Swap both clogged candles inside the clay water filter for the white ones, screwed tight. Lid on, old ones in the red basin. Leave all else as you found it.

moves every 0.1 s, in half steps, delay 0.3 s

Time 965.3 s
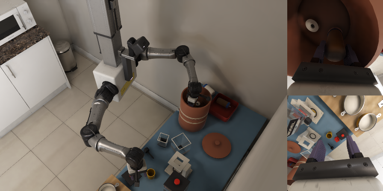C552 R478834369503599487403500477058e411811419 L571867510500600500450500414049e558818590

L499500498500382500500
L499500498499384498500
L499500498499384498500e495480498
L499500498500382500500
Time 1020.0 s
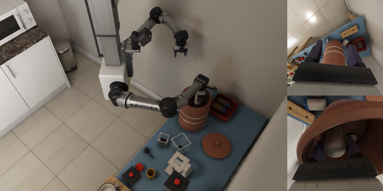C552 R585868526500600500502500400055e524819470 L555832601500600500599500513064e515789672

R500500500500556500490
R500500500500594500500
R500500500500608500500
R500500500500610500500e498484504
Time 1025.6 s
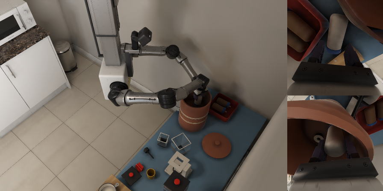C552 R585868526500600500588500547048e522804476 L603921554523594476405527516055e542841618

hold
hold
R500500500500504500510 L500500502500500500460
L500500500500500500460
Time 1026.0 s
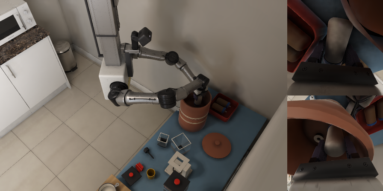C552 R585868526500600500588500547048e522804476 L605931552523594476405527516055e541850613

L500500500500500500460
hold
L500500500500500500460
L500500500500500500490
L500500500500500500490
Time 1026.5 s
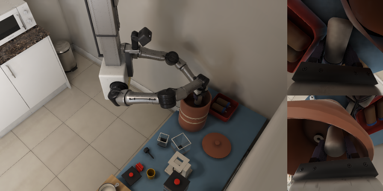C552 R585868526500600500588500547048e522804476 L605931552523594476405528516050e541850613

L500500500500500500490
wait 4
R500474500 L501478508
R500444500 L500454518
R502414502 L501430532
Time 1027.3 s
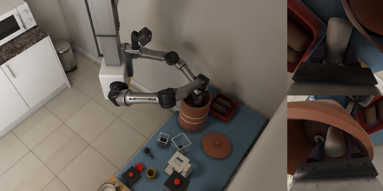C552 R585868526500600500589500545058e522804476 L605931552523594476405528516049e541850613

R500398502500494498500 L500418538
R488396499504468496500 L498406542500502502500
R476408496505442491500 L496400545499504506500
R465436493507420487500 L496394543495508509500
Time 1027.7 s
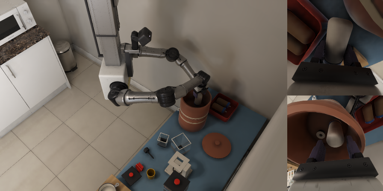C552 R585857526500600500589500545058e520799476 L605922555524594476405528516049e542842619

R461458494506408483500e467492445 L498388542493510513500
R459470494504404480500e466498443 L498384542493510515500
R459470496504402478500e469506445 L498382542491512515500
R461472494500404476500e471512447 L498384542491514515500
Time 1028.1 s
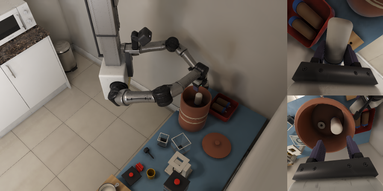C552 R580837525506600505564492576058e514792471 L604901565520595474405525519049e542828632

R461472494497404472500e471514449 L496382539489514515500
R459470494495406470500e471514451 L486380525486518519500
R459470494493406469500e471516455 L472380505482524526500
R461472494491408465500e470516457 L455392472473530533500
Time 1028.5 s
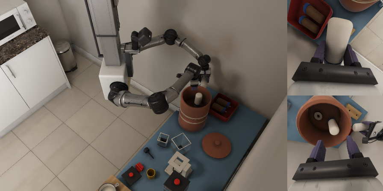C552 R571831524516598515495486599058e507793458 L603875574507594468405516526049e539818642

R461472494488408463500e470516459 L438406442465534536500
R459470494486410461500 L428432419461536538500
R461470496484412459504 L424450405459534536500
R470472501480412456500 L424462397457530534500
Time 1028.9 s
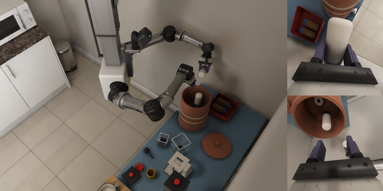C552 R562824523526593525429501571058e501797448 L598850575484588455409504541049e538813643

R483476510479414454500 L428466402457526532500
R509482529477416452500e508508503 L442474421462520526500
R533488547475420452500 L460482444472514519500
R545494552478436458500 L479490470485506510500
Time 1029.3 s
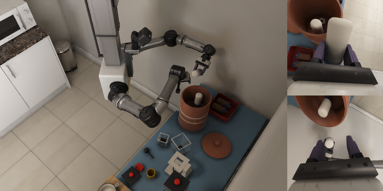C552 R554817522535587534406534509058e495801441 L581838556450564441422497562049e540818633

R542496544485456469500
R525498526492476483500
hold
hold
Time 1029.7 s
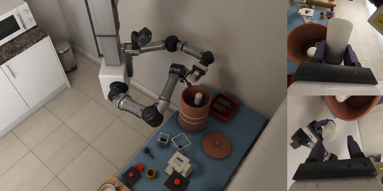C552 R559815530542581542434559453062e500803444 L572834543436543436429500571049e542825627

hold
R507514507
R515530515
R520538520500498500500
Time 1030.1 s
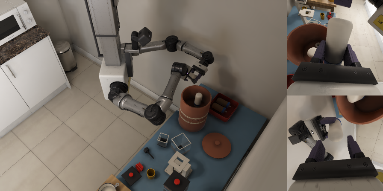C552 R562814534544579543444562444062e503803446 L572834543436542436429500571049e542825628

R520538522
R520536520
R516528517
R509516507
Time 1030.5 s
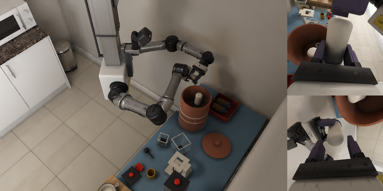C552 R565819536544579544445562444062e506805448 L572834543436543436429500571049e542825628

R504504502
Re496492500
R500500500500500500460
R500500500500500500460
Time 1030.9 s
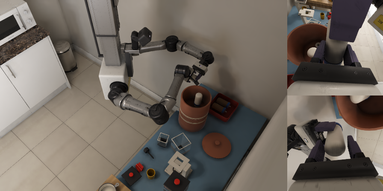C552 R568826540543579544445562444062e509808450 L572834543436543436429500571049e542825628

R500500500500500500460
R500500500500500500460
R500500498500500500460
R500500500500500500490
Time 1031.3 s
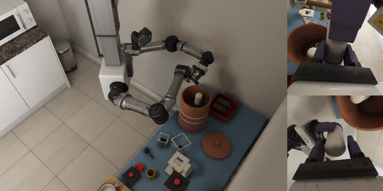C552 R568826540543579544445562444060e508807450 L572834543436543436429500571049e542825628

R500500500500500500490
R500498500500500500490
hold
hold
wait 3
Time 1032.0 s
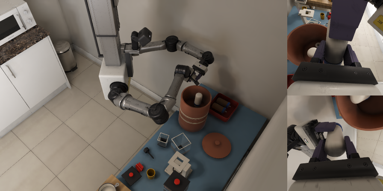C552 R568826540543579544445562444048e508807450 L572834543436542436429500571049e542825628

hold
hold
L500500500500500500515
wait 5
L509494509
L524484524
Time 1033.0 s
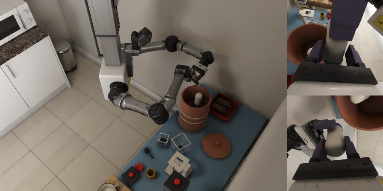C552 R568826540543579544445562444048e508807450 L572834543436542436429500571064e542825628

L533476549508498497500
L528474578524494494500
R501500492492494501500 L507482596543488488500e480436568
R502500476478482502500 L473498597558480480500
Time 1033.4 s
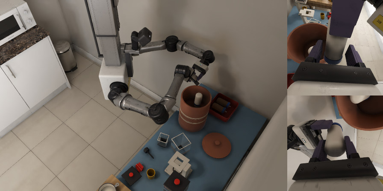C552 R568826540543579544445562444048e508807450 L574832546436542436429500571064e542824627

R504500455466468505500 L449508597566474476500
R506500435453450511500 L440512602569468469500
R508498419443436516500 L440510606569462465500
R508498415444428520500 L440508608565458462500
